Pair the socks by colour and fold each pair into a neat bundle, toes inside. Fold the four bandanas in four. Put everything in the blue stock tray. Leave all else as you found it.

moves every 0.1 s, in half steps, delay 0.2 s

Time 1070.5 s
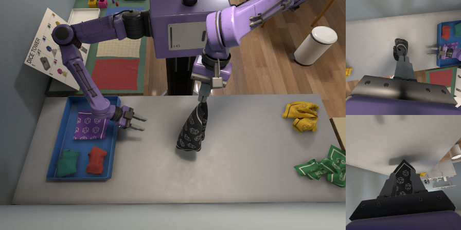C565 R466711333577563489514500599039e387646408 L524627321492597477403497522002e588588391

R511500509499506491500 L510498500504450499500
R512502511499504491500 L510500500503450498500
R512504511499504491500 L510498500503450498500
R511504512498504490500 L509500499503450498500
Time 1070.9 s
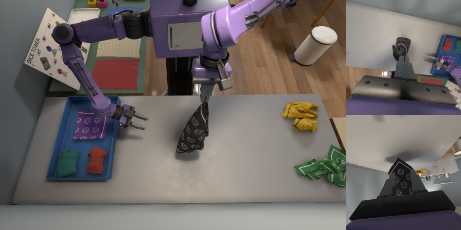C565 R467711334580559486517500598039e387647410 L526627321498598479400497494002e585587392

R511502509498506490500 L507500500503450498500
R511502509498506490500 L507500500502450499500
R512500511498506490500 L507500500502450499500
R512502511498506490500 L507500500501450502500
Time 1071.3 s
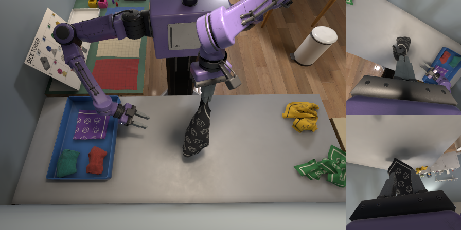C565 R469712336582554483520500598039e386648412 L527627321505598481406499466002e581587392

R512502511498504490500 L506500501501450502500
R511502509498504490500 L506500501501450502500
R511502509499504491500 L503500501501450502500
R511502509499506491500 L504502499501450502500
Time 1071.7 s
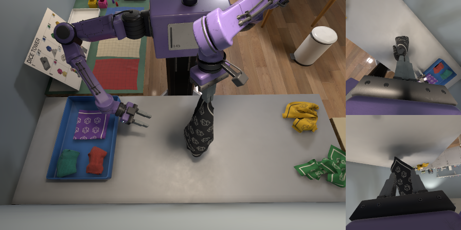C565 R471712338585549480523500597039e386648414 L528627321509598484419498441002e577587392

R511502509499506491500 L503502501501450502500
R512502511498504490500 L504502499500450500500
R514502510498504490500 L503504501500450500500e477502502
R514502510498504490500 L503504501500450500500
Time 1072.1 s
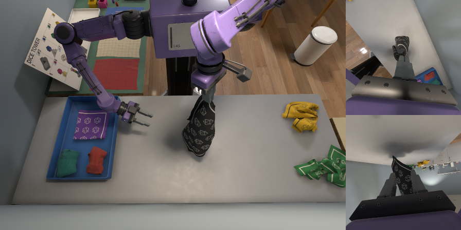C565 R473713339587544477526500597039e386649414 L528628321513598488439498421002e574588392

R514502510498506490500 L503506501500450500500
R515502511496506488500 L503506501501450502500
R519502514496506488500 L503508501501450502500
R520504515495506486500 L503510501501450502500
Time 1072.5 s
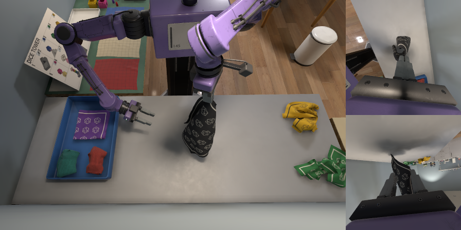C565 R475713341589539474528500596039e386649415 L529628321516598492463498407002e571588391

R523504516495508486500 L500518500500452500500
R522506514495510486500 L500524500500454500500
R521508512495510486500 L498528501500462500500
R517506510495508489500 L500524500502470499500
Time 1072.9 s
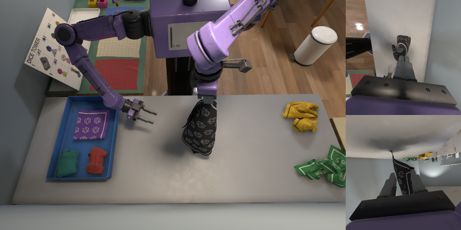C565 R479714343590531469532500595039e386649414 L529631321517599496490498401002e569590390

R512504506 L502516499
L502508499
L501502502500496500500
R501500502
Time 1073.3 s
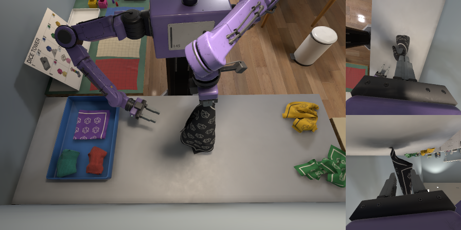C565 R481715344590526466536500593039e386650413 L529634321517598499503499400002e568591389

hold
hold
hold
hold
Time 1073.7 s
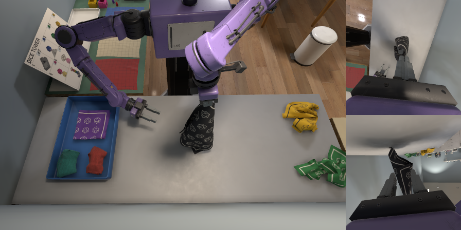C565 R481715344590526466536500593039e386650413 L529634321517598499504499400002e568591389

hold
hold
hold
hold
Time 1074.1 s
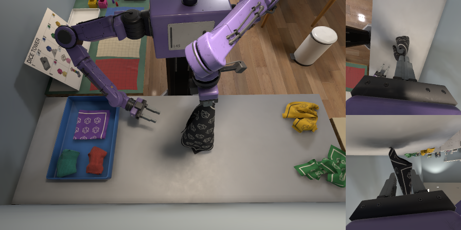C565 R481715344590526466536500593039e386650413 L529634321517598499504499400002e568591389

hold
hold
hold
hold
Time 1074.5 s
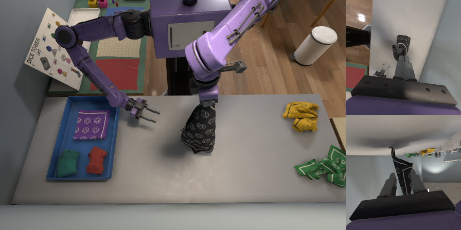C565 R481715344590526466536500593039e386650413 L529634321517598499504499400002e568591389

hold
hold
hold
hold
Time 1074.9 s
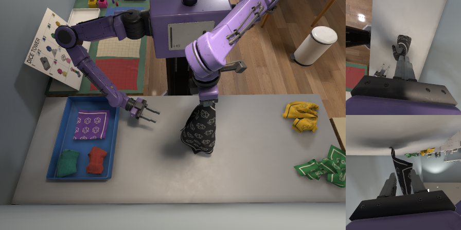C565 R481715344590526466536500593039e386650413 L529634321517598499504499400002e568591389

hold
hold
hold
hold
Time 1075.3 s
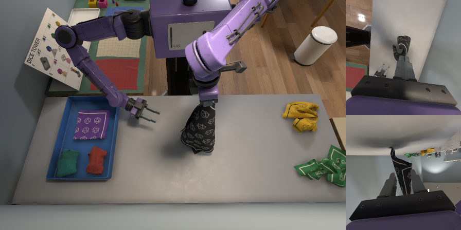C565 R481715344590526466536500593039e386650413 L529634321517598499504499400002e568591389

hold
hold
hold
hold
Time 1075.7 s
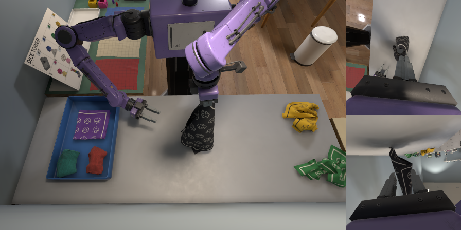C565 R481715344590526466536500593039e386650413 L529634321517598499504499400002e568591389

hold
hold
hold
hold
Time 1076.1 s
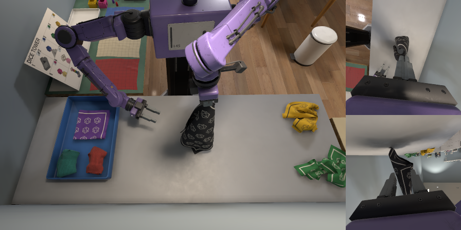C565 R481715344590526466536500593039e386650413 L529634321517598499504499400002e568591389

hold
hold
hold
hold
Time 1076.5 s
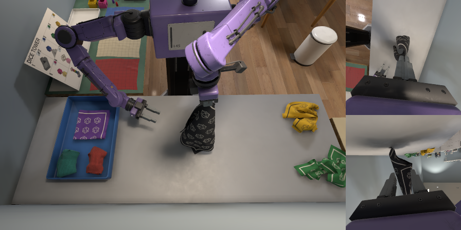C565 R481715344590526466536500593039e386650413 L529634321517598499504499400002e568591389

hold
hold
hold
hold
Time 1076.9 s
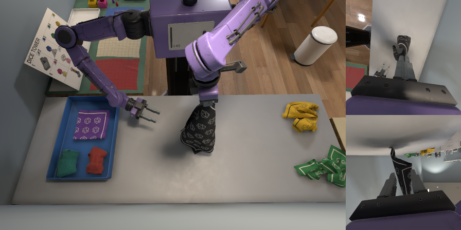C565 R481715344590526466536500593039e386650413 L529634321517598499504499400002e568591389

hold
hold
hold
hold
hold
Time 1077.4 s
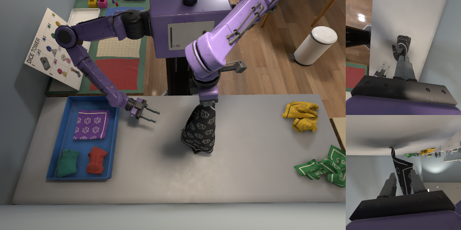C565 R481715344590526466536500593039e386650413 L529634321517598499504499400002e568591389

hold
hold
hold
hold
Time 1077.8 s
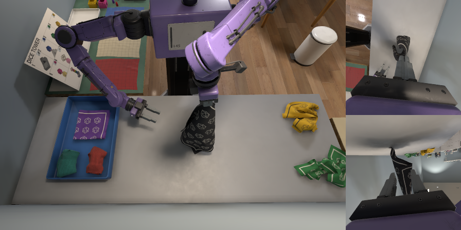C565 R481715344590526466536500593039e386650413 L529634321517598499504499400002e568591389

hold
hold
hold
hold
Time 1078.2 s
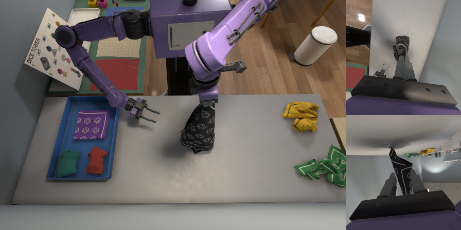C565 R481715344590526466536500593039e386650413 L529634321517598499504499400002e568591389

hold
R499500496500496500500
R500500490501492502500
R501498480501484502500
R502498474503480501500
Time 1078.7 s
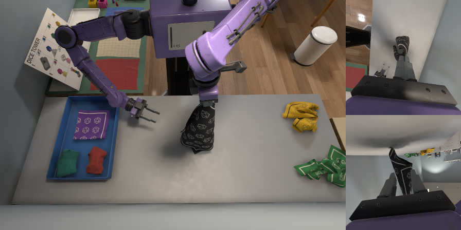C565 R481715344591526467534500594039e387650412 L529634321517598499504499400002e568591389

R501498470501476502500
R503498469501474502500e517498447
R504496468501474502500
R507496468501472502497
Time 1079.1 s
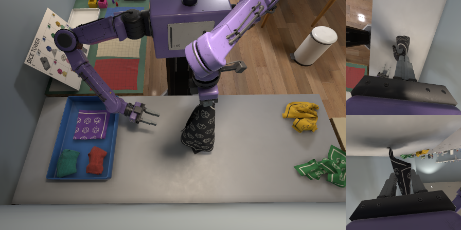C565 R481714340594527479522500598039e389649404 L529634321517598499504499400002e568591389

R508498470501472502500
R510498469500472500500
R511498470501474497500
R512498472501474497500
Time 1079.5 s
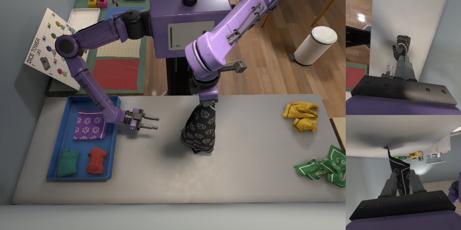C565 R482714335596528494506499600036e393649394 L529634321517598499504499400002e568591389

R513496474499474496500
R513496476498474497500
R515496475499474496500
R516498477499474496500
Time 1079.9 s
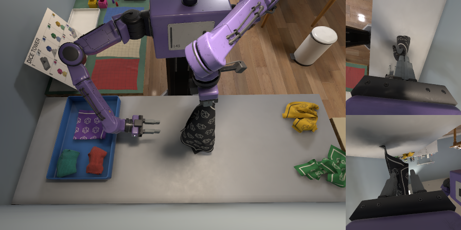C565 R484714330596526508491500600036e399649384 L529634321517598499504499400002e568591389

R518498477499474496500
R521498478498474497500
R524498478498474497500
R530498479499474498500
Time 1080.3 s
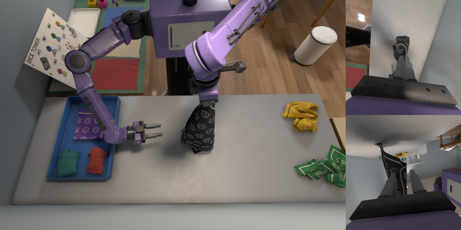C565 R487713326595523523477500597036e406651375 L529634321517598499504499400002e568591389

R532498480500474500500
R536498482499474503497
R538498481499474503500
R541498482499472503500
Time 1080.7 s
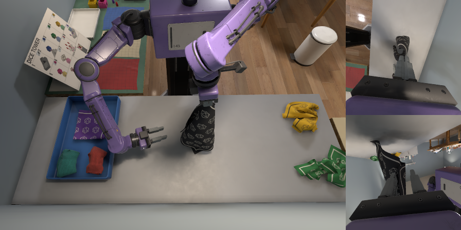C565 R492713323590523536462501593033e416653367 L529634321517598499504499400002e568591389

R542498483499474503500
R541498486499474503500
R534498489500480500500
R527498493500484500500
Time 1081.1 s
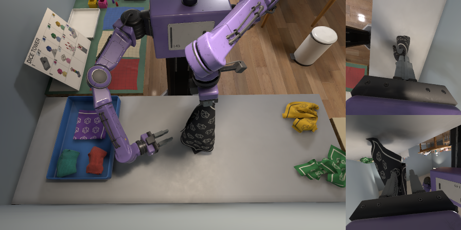C565 R498713320583524550449500586033e428656361 L529634321517598499504499400002e568591389

R517500496500490500500
hold
hold
hold
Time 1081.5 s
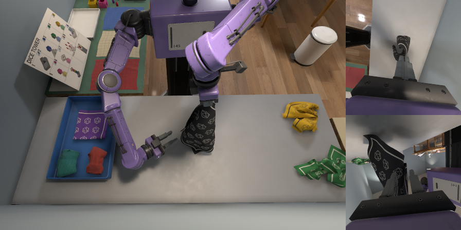C565 R502712319579524556442500582033e436659358 L529634321517598499504499400002e568591389

hold
R502500503
R506500508
R510498515
R514498520
R516498523
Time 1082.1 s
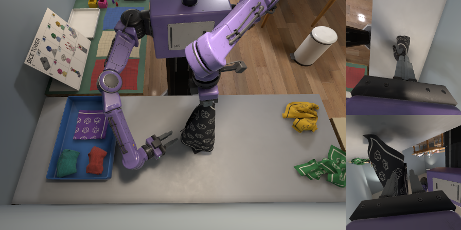C565 R502713319579524556442500582033e435658358 L529634321517598499504499400002e568591389

R520500525
R521500527
R521500527
R520500525
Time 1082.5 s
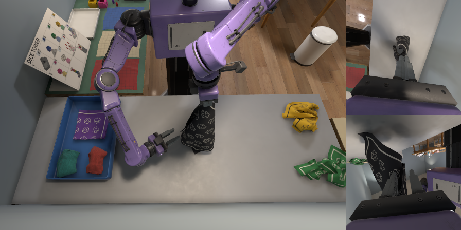C565 R505712323579524556442500582033e433656359 L529634321517598499504499400002e568591389

R520500525
R521498527
R521500527
R522498524
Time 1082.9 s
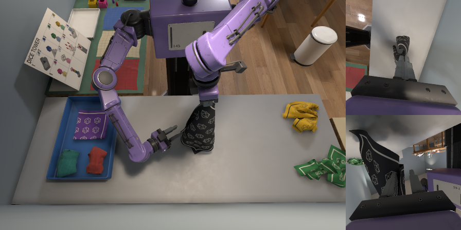C565 R509713327579524556442500582033e431655359 L529634321517598499504499400002e568591389

R520500522
R517500517
R513500515
hold
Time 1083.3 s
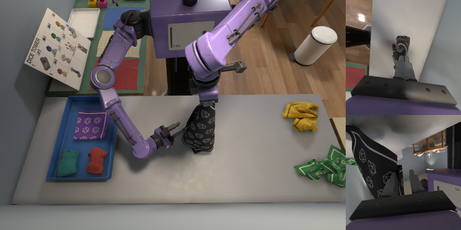C565 R512712331579524556442500582033e430654360 L529634321517598499504499400002e568591389

hold
hold
hold
hold
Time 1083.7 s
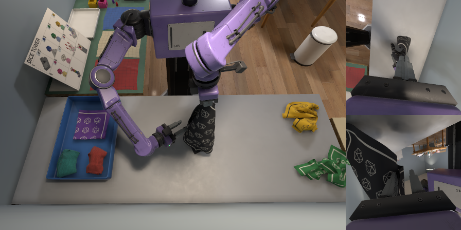C565 R513712333579524556442500582033e429653360 L529634321517598499504499400002e568591389

hold
hold
hold
hold
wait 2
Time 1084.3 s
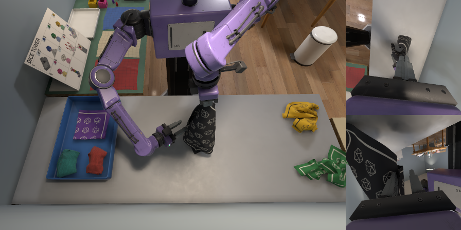C565 R513712333579524556442500582033e429653360 L529634321517598499504499400002e568591389

hold
hold
hold
hold
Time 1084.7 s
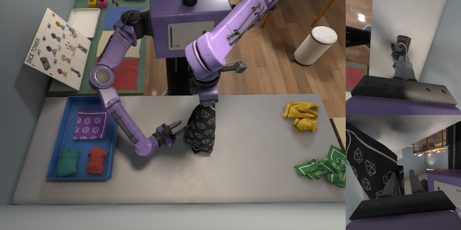C565 R513712333579524556442500582033e429653360 L529634321517598499504499400002e568591389

hold
hold
hold
hold
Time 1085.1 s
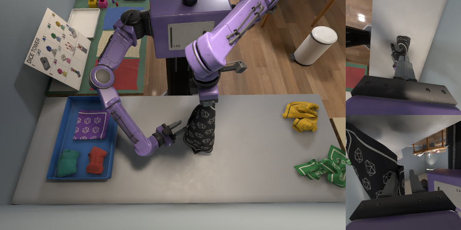C565 R513712333579524556442500582033e429653360 L529634321517598499504499400002e568591389

hold
hold
hold
R501500502
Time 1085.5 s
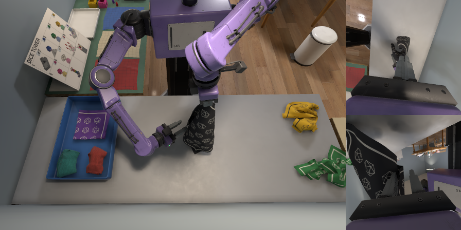C565 R513712333579524556442500582033e429653360 L529634321517598499504499400002e568591389

R503500505
R505500511
R509502516
R510502518
R510502518
R509502516
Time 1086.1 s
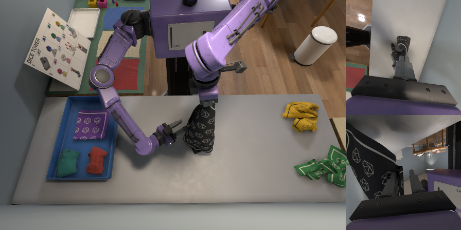C565 R514713334579524556442500582033e429653360 L529634321517598499504499400002e568591389

hold
R503500508
hold
hold
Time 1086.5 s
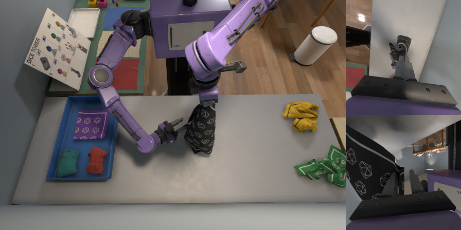C565 R515713337579524556442500582033e428653360 L529634321517598499504499400002e568591389

hold
hold
hold
hold
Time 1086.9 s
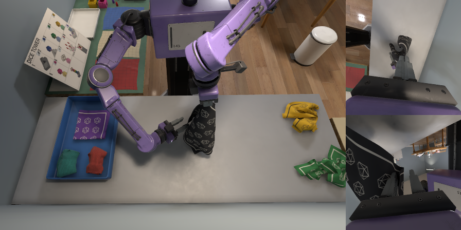C565 R515713337579524556442500582033e428653360 L529634321517598499504499400002e568591389

hold
hold
hold
hold
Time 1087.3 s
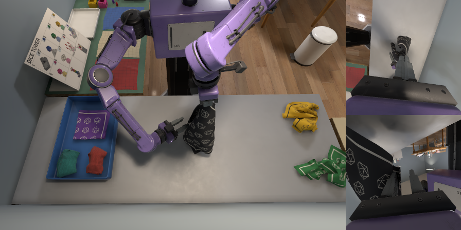C565 R515713337579524556442500582033e428653360 L529634321517598499504499400002e568591389

hold
hold
hold
hold
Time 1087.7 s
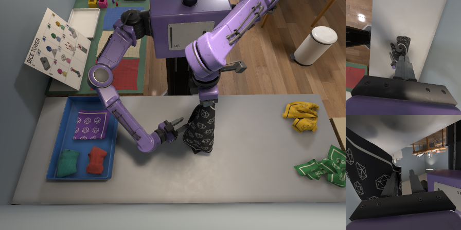C565 R515713337579524556442500582033e428653360 L529634321517598499504499400002e568591389

hold
hold
hold
hold
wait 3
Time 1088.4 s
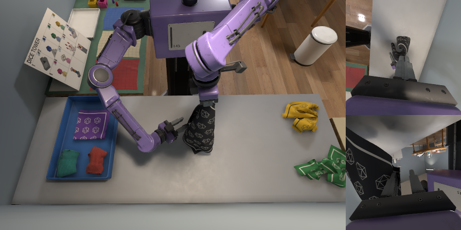C565 R515713337579524556442500582033e428653360 L529634321517598499504499400002e568591389

hold
R502500499500500500494
R502500496500500500487
R505500494
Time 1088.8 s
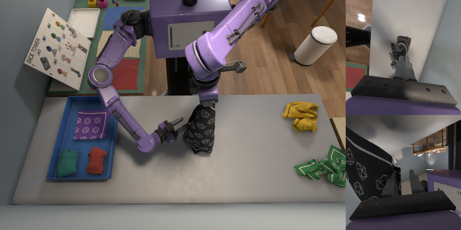C565 R515713337579524556442500582033e428653360 L529634321517598499504499400002e568591389

R505500494500500500493
R505500494
R505500494500500500495
R505500494
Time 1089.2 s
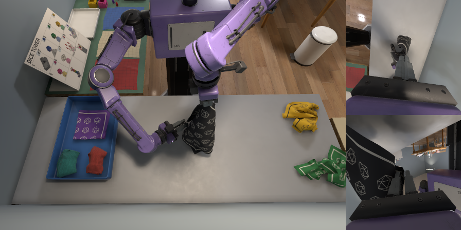C565 R516713336579524556442500582013e429653360 L529634321517598499504499400002e568591389

R505500494500500500495
R505500494
R504500495
R502500496
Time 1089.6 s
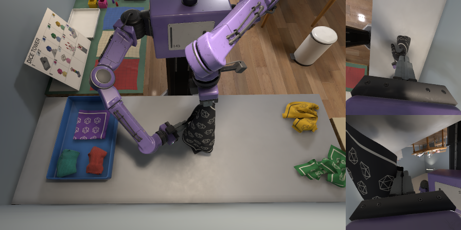C565 R517713335579524556442500582006e430653359 L529634321517598499504499400002e568591389

hold
hold
hold
hold
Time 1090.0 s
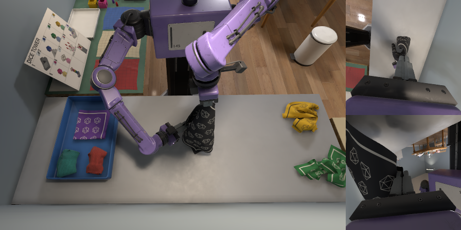C565 R517713334579524556442500582006e431654359 L529634321517598499504499400002e568591389

hold
hold
hold
hold
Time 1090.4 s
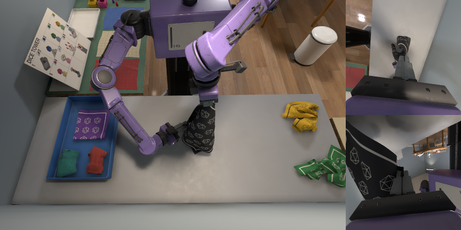C565 R517713334579524556442500582006e431654359 L529634321517598499504499400002e568591389

hold
hold
hold
hold
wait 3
